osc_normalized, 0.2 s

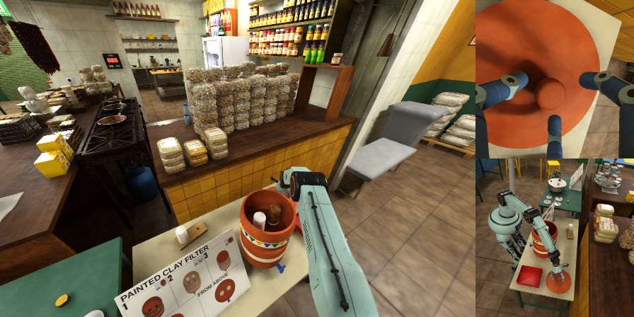R 635 -384 72, 34 -24 -91, -13 -97 21, 65, tips 0 -42 147, 34 20 146, -35 20 147. Base. Camera 52 176 889, 76 -31 -58, -38 -92 0

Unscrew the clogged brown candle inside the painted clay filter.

[-0.019, 0.017, 0.192, 0.009, -0.050, -0.084, 0.08, 0.000, 0.000, 0.000, 0.000, 0.000, 0.000, 0.000, 0.000, 0.000, 0.000, 0.000, 0.000]
